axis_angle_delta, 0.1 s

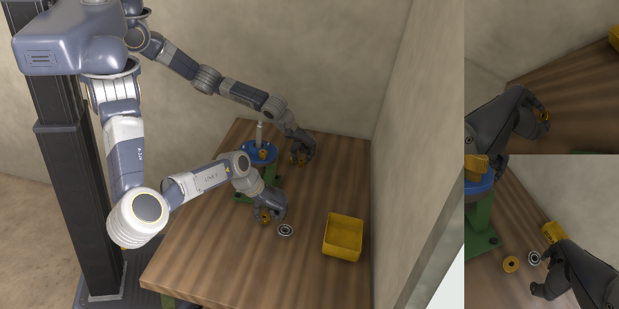R 460 -247 71, 0 -1 -100, 100 0 0, 32, tips 15 14 124, 15 79 125, 6 43 74, -10 40 66, -21 39 59. L 627 20 65, -1 0 -100, -100 2 1, 10, tips 15 -29 124, 15 -63 125, 7 -45 63, -11 -43 56, -22 -42 51. Base. Camera 248 -970 821, 11 81 -58, 99 -12 2

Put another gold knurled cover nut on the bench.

right position: 0.0 0.0 0.0; thumb: 0.0 0.0 0.0; middle: 0.0 0.0 0.0; ring: 0.0 0.0 0.0; little: 0.0 0.0 -0.1
left position: 1.0 0.3 -2.1; rotation: -0.14 -0.36 0.92 1.1; gripper: 0.0; thumb: 0.1 -1.4 -0.4; index: 0.2 1.5 -0.5; middle: 0.0 0.0 0.0; ring: 0.0 0.0 0.0; little: 0.0 0.0 0.0
base: 0.0 0.0 0.0
